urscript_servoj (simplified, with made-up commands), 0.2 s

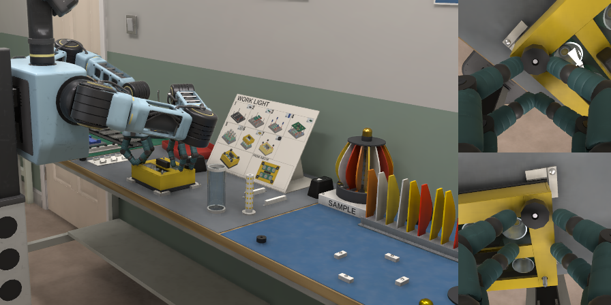R joints 73 15 -76 85 -108 97 -16, 481 -16 76, 0 0 -100, -13 -99 0, 31, tips 18 -24 131, 19 24 131, -19 24 131, -19 -24 131. L joints 104 37 -113 118 -86 72 33, 389 103 75, 0 0 -100, 71 -70 0, 17, tips 19 17 130, 19 -16 130, -19 -5 127, -19 5 126. Torso joints 652. Base. Camera -575 -1484 604, 63 74 -26, 77 -64 2
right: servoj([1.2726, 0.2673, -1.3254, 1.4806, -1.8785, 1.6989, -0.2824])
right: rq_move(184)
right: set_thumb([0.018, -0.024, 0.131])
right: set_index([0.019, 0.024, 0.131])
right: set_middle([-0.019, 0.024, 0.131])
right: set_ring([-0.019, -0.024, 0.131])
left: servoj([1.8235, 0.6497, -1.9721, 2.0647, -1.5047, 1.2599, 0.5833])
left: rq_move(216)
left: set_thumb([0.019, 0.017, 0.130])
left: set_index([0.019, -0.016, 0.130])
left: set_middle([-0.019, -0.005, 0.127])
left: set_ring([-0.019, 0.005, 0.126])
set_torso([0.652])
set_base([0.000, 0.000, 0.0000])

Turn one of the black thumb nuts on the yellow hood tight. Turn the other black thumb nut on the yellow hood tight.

right: servoj([1.2727, 0.2663, -1.3257, 1.4792, -1.8786, 1.6988, -0.2828])
right: rq_move(183)
left: servoj([1.8240, 0.6545, -1.9713, 2.0690, -1.5080, 1.2647, 0.5229])
left: rq_move(250)
left: set_thumb([0.018, -0.009, 0.118])
left: set_index([0.019, 0.021, 0.107])
left: set_middle([-0.019, 0.019, 0.111])
left: set_ring([-0.019, -0.019, 0.111])
set_base([0.000, 0.000, -0.0003])
